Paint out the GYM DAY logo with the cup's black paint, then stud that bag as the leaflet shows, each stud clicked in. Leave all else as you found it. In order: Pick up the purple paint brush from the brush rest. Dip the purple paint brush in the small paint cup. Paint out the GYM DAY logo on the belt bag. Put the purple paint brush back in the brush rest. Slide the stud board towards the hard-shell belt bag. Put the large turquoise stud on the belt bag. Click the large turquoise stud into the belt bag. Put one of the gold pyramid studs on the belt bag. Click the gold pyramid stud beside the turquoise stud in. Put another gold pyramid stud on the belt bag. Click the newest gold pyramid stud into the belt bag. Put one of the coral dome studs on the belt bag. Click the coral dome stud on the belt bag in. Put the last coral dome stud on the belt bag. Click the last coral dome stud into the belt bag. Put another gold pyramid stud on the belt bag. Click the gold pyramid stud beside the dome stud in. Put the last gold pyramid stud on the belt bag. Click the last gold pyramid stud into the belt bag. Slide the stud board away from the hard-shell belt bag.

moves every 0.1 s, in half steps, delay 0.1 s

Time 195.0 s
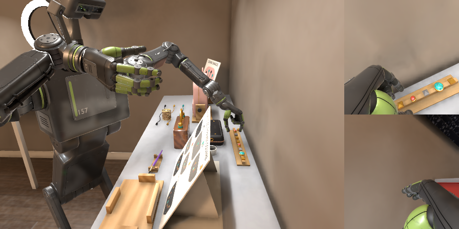C520 R485517381594502535532538413096t515488623i521606624m504606625r487607622l472604602e400542330 L565619504497597474401500512023t515480625i515426626m506457574r490460566l479461560e492530559

L502498484 B499502506
L502498480500504500500 B499502507
L504498476 B498502508
L504498472500504500500 B498502510
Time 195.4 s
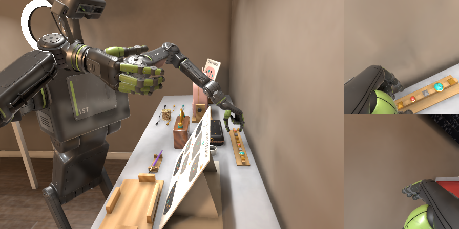C520 R487517383593502537533538414096t515488623i521606624m504606625r487607622l472604602e402542330 L565618504497597474401500513023t515480625i515426626m506457574r490460566l479461560e492531560

L504496468500504500500 B498503512
L506496464500506500500 B498503513
L507496460500506500500 B497504514
L505498458500506500500 B497504515
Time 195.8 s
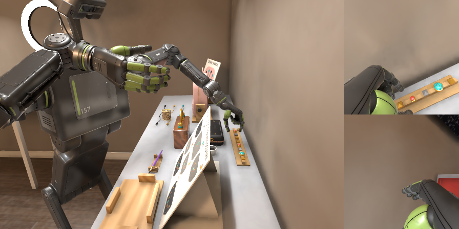C520 R490517387592502540537538415096t515488623i521606624m504606625r487607622l472604602e408542332 L565618504497597474401500513023t515480625i515426626m506457574r490460566l479461560e492533563

L505498456500506500500 B497504516
L507496452500506500500 B497504517
L509496448500508500500 B497505518
L509496446500508500500 B497505519
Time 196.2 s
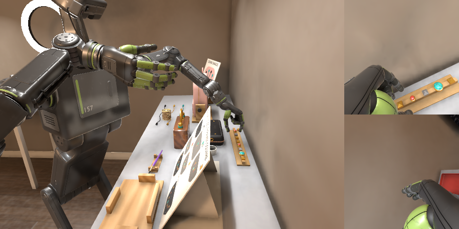C520 R493517394589502545541538417096t515488623i521606624m504606625r487607622l472604602e414542334 L565618504497597474401500512023t515480625i515426626m506457574r490460566l479461560e493536566

L509496444500508498500 B497505520
L509498442500508498500 B496505521
L509498440500510500500 B496506522
L509496438500510500500 B496506523
